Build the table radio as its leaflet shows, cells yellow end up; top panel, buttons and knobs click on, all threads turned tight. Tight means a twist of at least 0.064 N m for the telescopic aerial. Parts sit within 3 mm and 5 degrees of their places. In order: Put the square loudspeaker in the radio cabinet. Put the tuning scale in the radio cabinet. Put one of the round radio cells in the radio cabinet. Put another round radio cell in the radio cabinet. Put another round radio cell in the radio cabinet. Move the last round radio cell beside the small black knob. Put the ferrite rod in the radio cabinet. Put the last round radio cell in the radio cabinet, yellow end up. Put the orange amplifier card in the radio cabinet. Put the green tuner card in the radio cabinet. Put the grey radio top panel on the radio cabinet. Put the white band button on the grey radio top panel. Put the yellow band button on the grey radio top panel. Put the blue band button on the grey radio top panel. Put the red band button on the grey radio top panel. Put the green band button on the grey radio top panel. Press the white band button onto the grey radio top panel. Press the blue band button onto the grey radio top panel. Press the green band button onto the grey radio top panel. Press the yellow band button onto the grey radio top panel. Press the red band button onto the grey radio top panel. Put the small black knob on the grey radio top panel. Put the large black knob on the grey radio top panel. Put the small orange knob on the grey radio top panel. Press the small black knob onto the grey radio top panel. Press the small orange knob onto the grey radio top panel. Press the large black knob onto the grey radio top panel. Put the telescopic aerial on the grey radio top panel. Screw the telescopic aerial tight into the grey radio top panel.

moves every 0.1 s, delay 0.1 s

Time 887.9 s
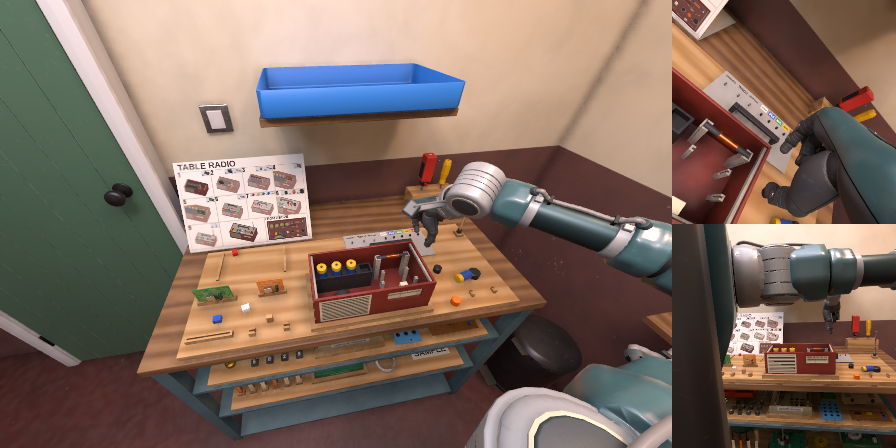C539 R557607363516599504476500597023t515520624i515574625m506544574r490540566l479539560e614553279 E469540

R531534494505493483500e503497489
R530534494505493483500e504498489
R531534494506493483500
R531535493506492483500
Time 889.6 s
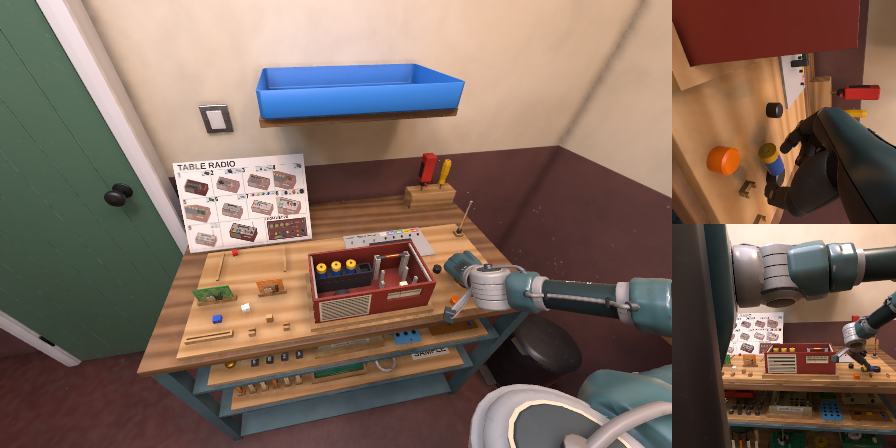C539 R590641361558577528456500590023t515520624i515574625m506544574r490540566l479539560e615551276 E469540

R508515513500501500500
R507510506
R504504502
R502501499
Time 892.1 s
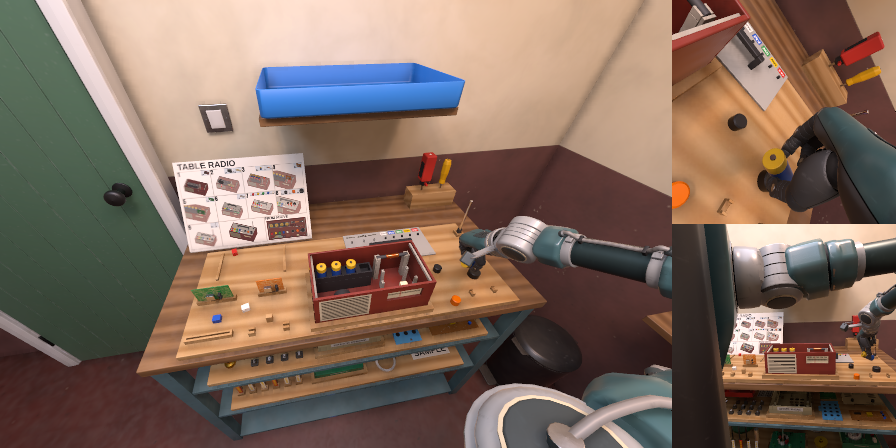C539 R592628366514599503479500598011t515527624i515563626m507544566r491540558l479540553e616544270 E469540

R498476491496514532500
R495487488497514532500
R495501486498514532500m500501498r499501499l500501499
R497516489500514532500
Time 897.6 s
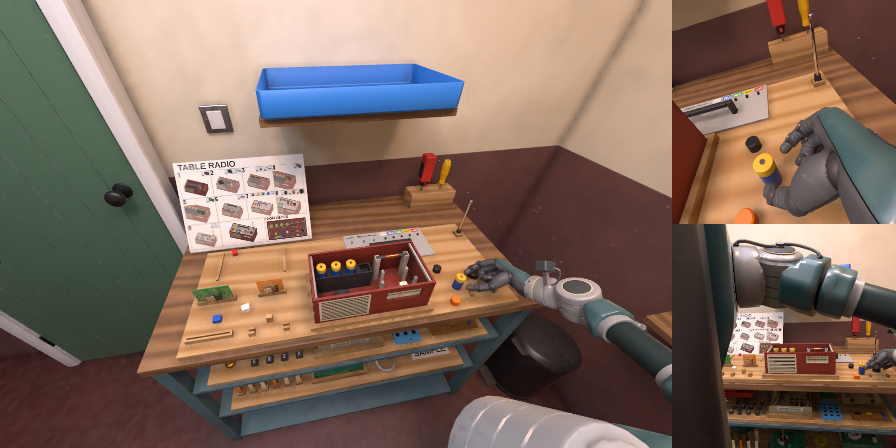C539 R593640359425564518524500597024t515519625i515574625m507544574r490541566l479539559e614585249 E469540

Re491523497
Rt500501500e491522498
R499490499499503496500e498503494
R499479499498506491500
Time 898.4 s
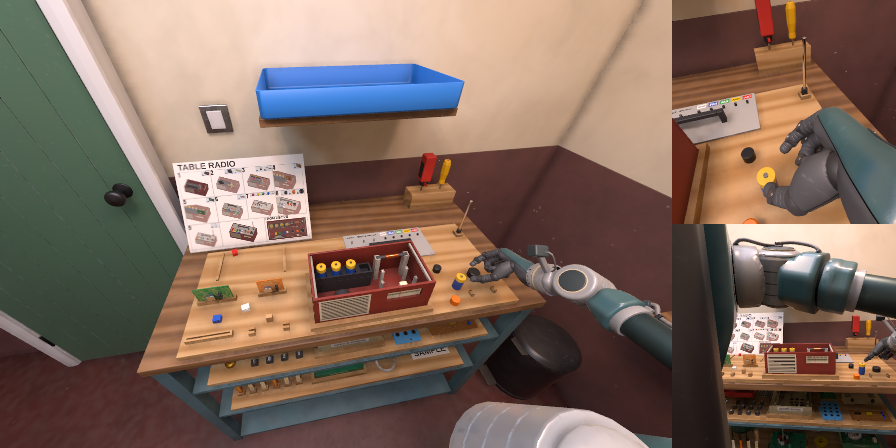C539 R593629359443578526538497593024t516520625i515574625m507544574r490541566l479539559e617572244 E469540

R492477500497509488500e505464507
R491478500496509488500e502485503
R493478501496511487500
R492481500494513485500
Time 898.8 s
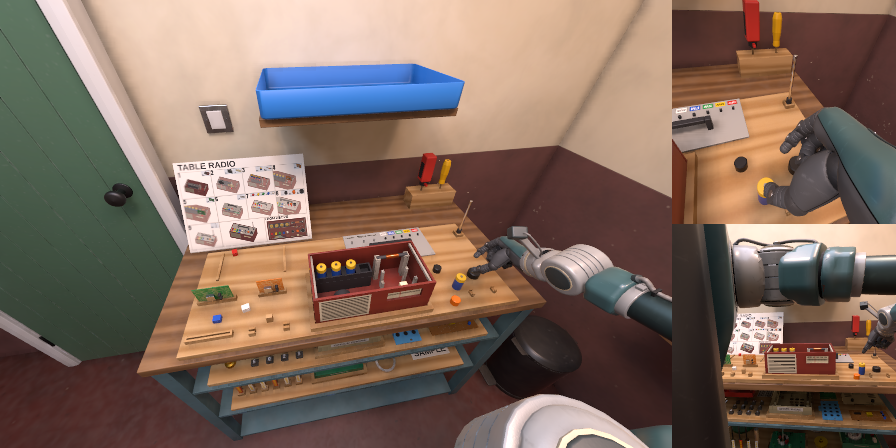C539 R591620359462588528549494587024t516520625i515574625m507544574r490541566l479539559e618563245 E469540

R484485501492516482500
R479497502489519479500
R481517503488521478500
R487532503488519480500
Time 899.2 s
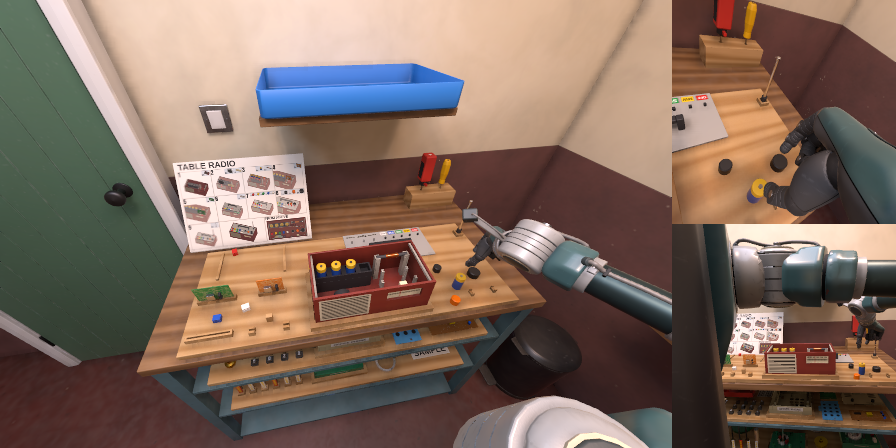C539 R586619360494597522568488573024t516520625i515574625m507544574r490541566l479539559e618562262 E469540

R493533502490514485500
R497525500493509490500
R499514498496505495500
R499506498
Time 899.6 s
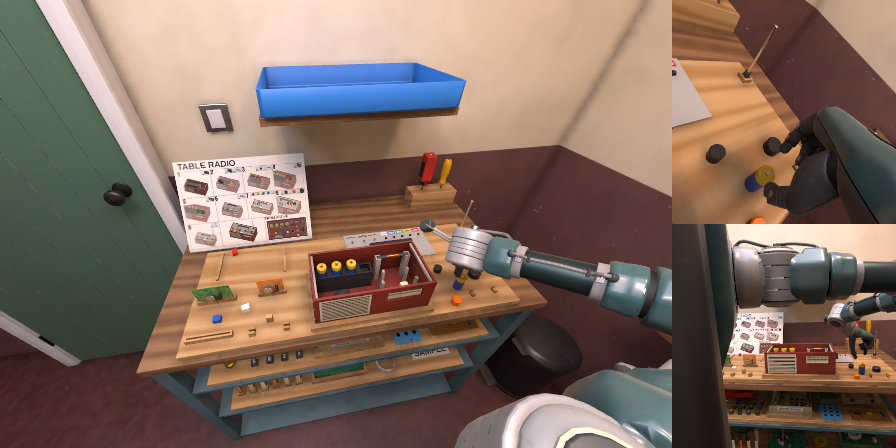C539 R585629359512599512575483563024t516520625i515574625m507544574r490541566l479539559e614559279 E469540

hold
hold
hold
R502509499
R505518500500499499500
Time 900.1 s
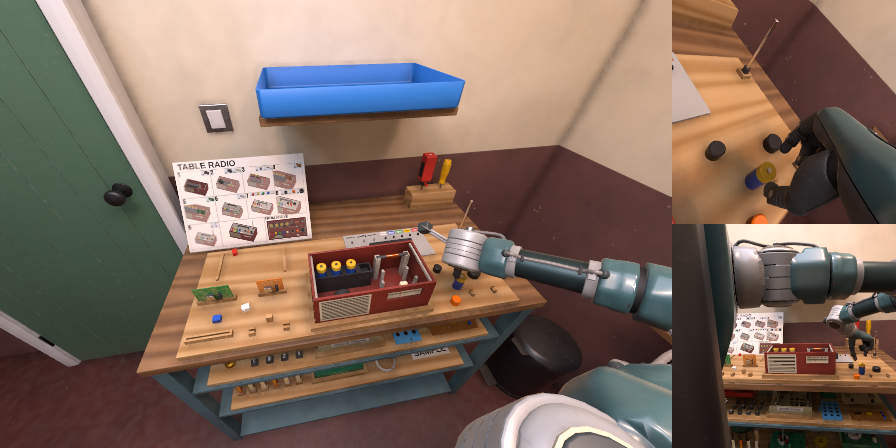C539 R585630360512599511576483563024t516520625i515574625m507544574r490541566l479539559e614559280 E469540

R505522501
R503519501
R501513500
R501507500
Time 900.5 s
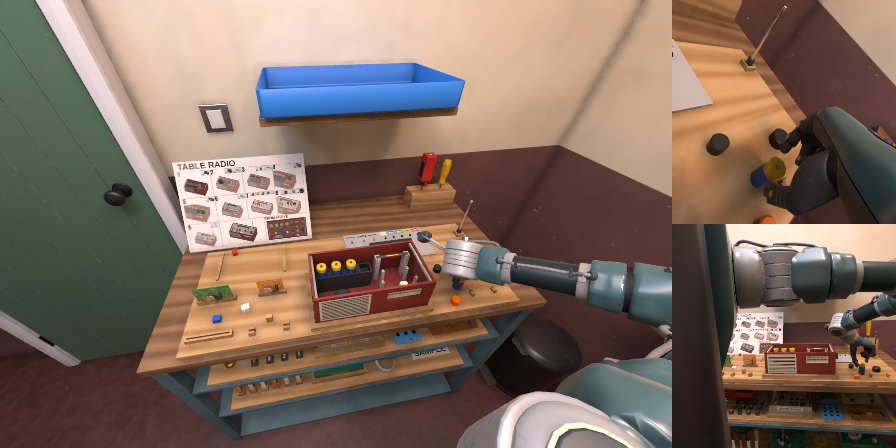C539 R587638360513599511575483564024t516520625i515574625m507544574r490541566l479539559e613559283 E469540

hold
hold
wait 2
Rt499503500i499497500
Rt499505500i499495500
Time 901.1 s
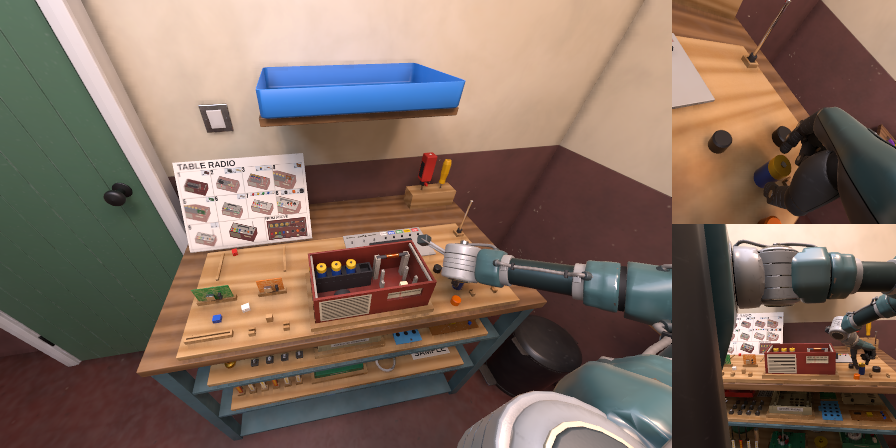C539 R588640360513599511575483564023t516520625i515574625m507544574r490541566l479539559e613559284 E469540

Rt500505500i500495500
Rt500505500i500494500
Rt500505500i500494500
Ri500494500
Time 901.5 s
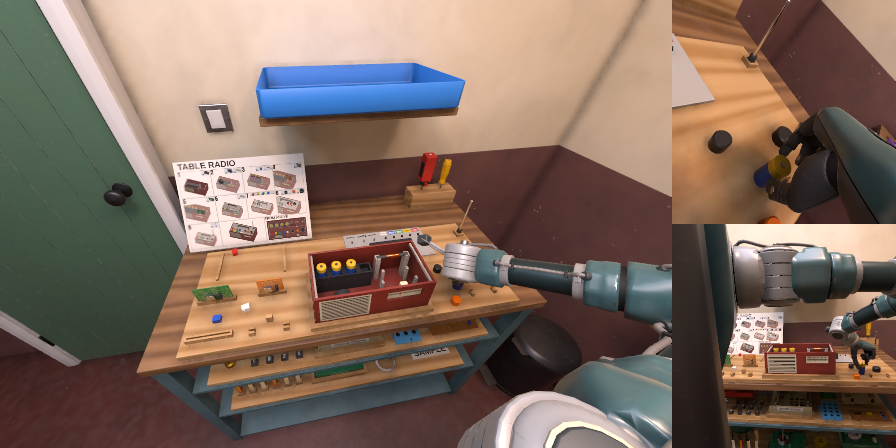C539 R588640360513599511575483564014t515526625i515567626m507544574r490541566l479539559e613559284 E469540

Rt500502500i500496500
Rt500504499i501495499r500500499
Rt501509497i502491497m500500497r500500497l500501498
R499500499t501512496i502488496l501500497
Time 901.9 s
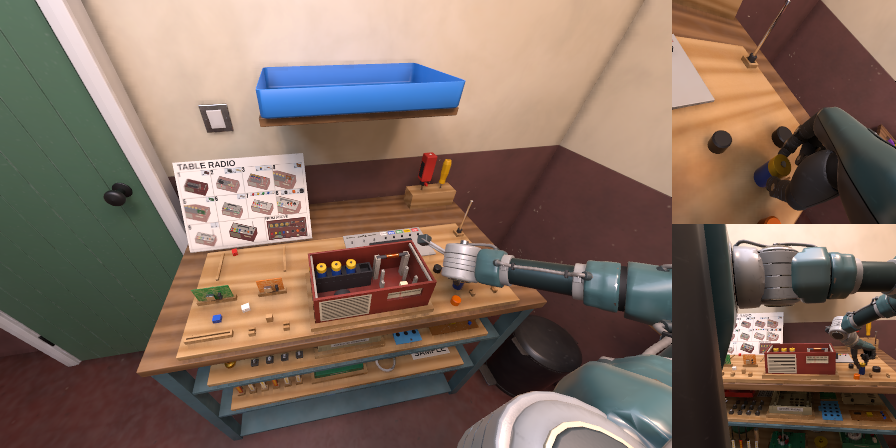C539 R588639360513599511575483564012t515527625i515565626m507544573r490541565l479539559e613559284 E469540

R499498499t501512497m500500497r500500497l501500497
R499487499501497500500t501513497m500500497r500500497l501500497
R498473498501493499500m500500497e508505477
R493457498501486499500m500500497r500500497l500500498e510504469
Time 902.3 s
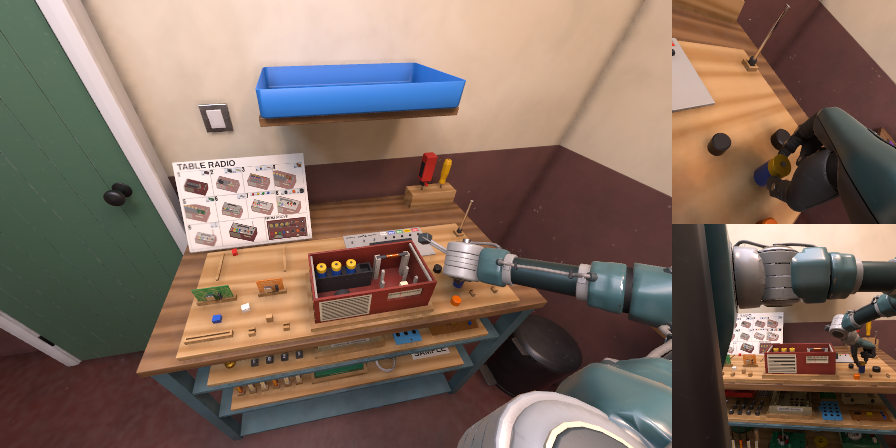C539 R587635360513598512572482567010t515529624i515564625m507544569r491540561l479539555e614559279 E469540

R486446498502480499500m500500497l500500498e509503466
R474445498503475499500m500500497r499500497l500500498e507502470
R461450499504472499500
R450460501504469499500m500500497r500501498l500501498
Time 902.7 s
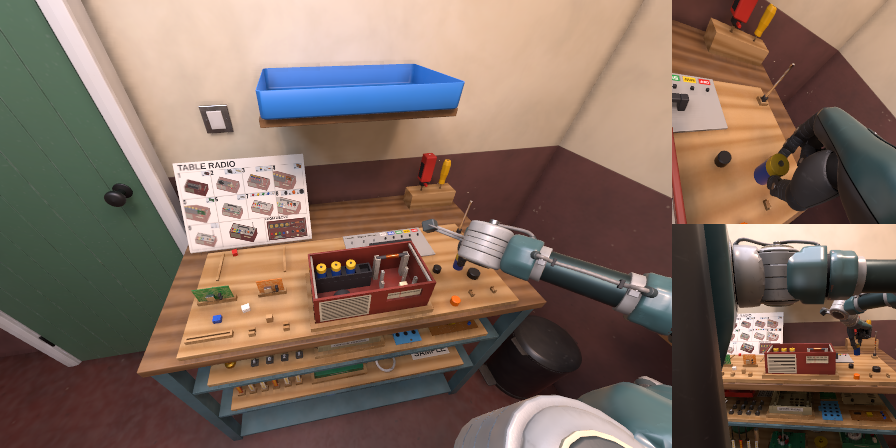C539 R577614361509598519546479586010t515529624i515564625m507544566r490540559l479539553e617561268 E469540

R444469501504467499500
R440476501505466500500
R439479501505466501500m500501499r499501499l500501499e498501508
R438481501504466502500
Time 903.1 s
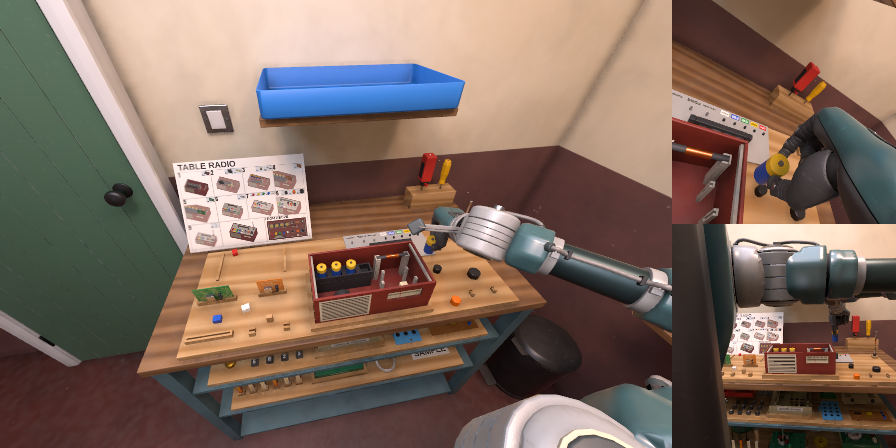C539 R553603361498596527501473596010t515529624i515564625m507544563r490541557l479540551e617560270 E469540

R438483502504466502500
R438496502503468503500r500501499l500501500
R442511502503470503500
R458532501502474503500
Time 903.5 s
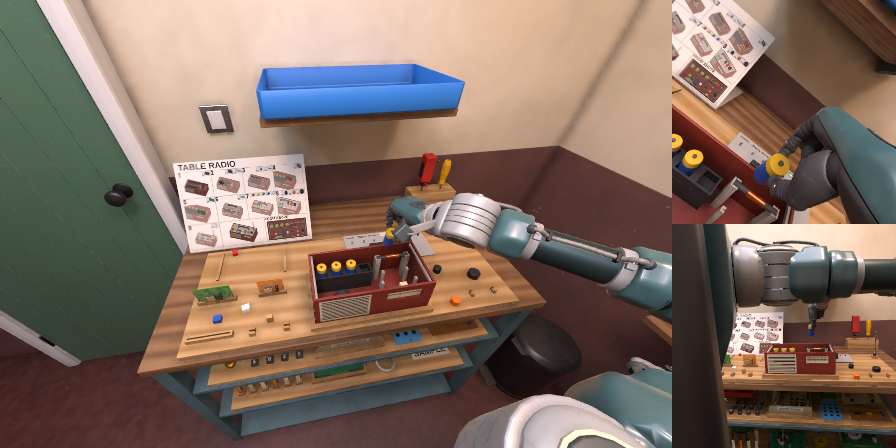C539 R528601362483595527459468586011t515529624i515564625m507545563r490542556l478542551e614558280 E469540

R475546501502478502500
R490545500501485502500
R497534499501491501500
R500520498500496501500
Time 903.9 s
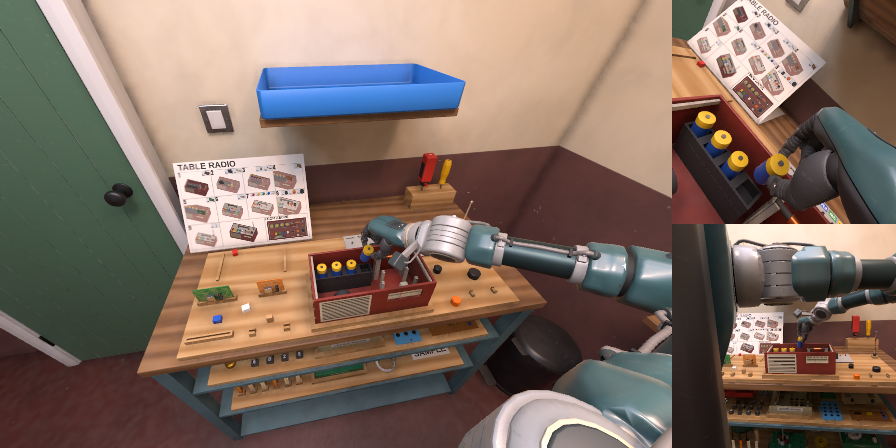C539 R521617362474594524441465573011t515529624i515564625m507545563r490543556l478542551e612557286 E469540

R500510498
hold
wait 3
R499500498
hold
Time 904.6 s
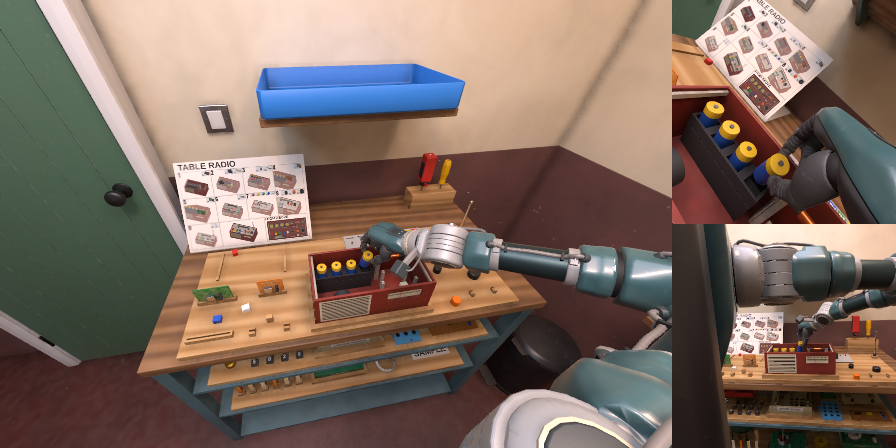C539 R521619362474594523441465573011t515529624i515564625m507545563r490543556l478542551e611557287 E469540

R499500497
hold
R500500498
hold
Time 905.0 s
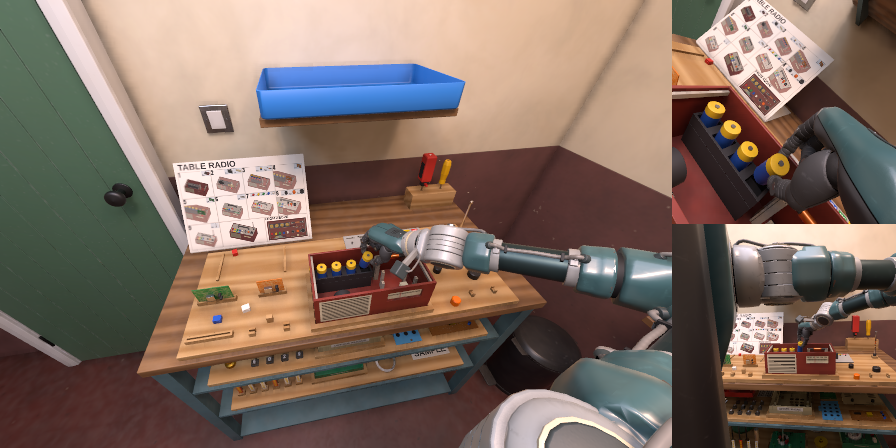C539 R521619362474594523441465573011t515529624i515564625m507545563r490543556l478542551e612557287 E469540

R500500499
R500500500498499499500
R500500501495499499500
R500500501493499499500
R500500501493499500500
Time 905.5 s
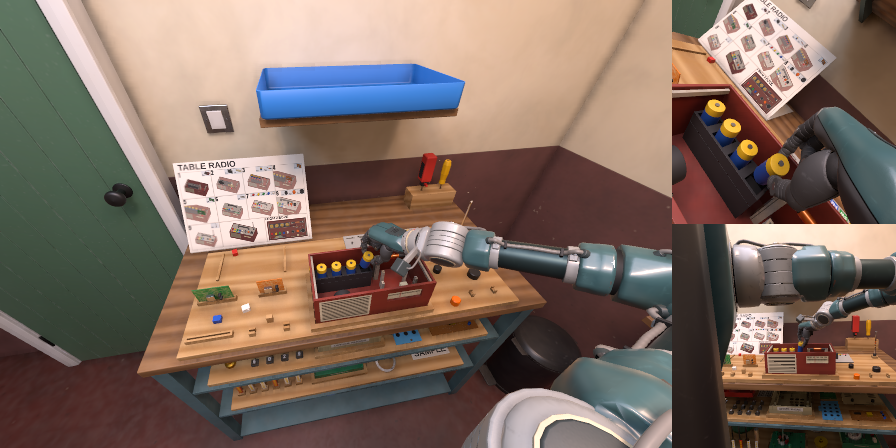C539 R522620362474595519440469574011t515529624i515564625m507545563r490543556l478542551e611556288 E469540

R499502499
R499504499t502512497
R499505498
R500505498
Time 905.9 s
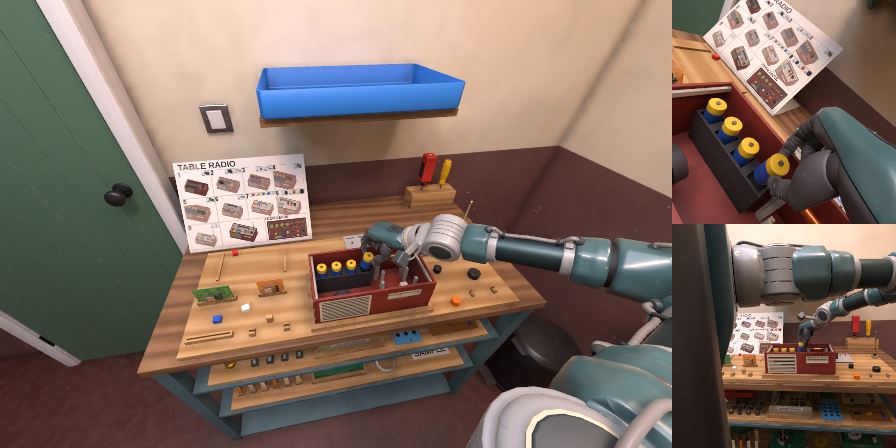C539 R522621362474596514439473575011t515529624i515564625m507545563r490543556l478542551e610556289 E469540

R501504497
R501502497499500499500
R499500499497500495500
R495499501494500491500
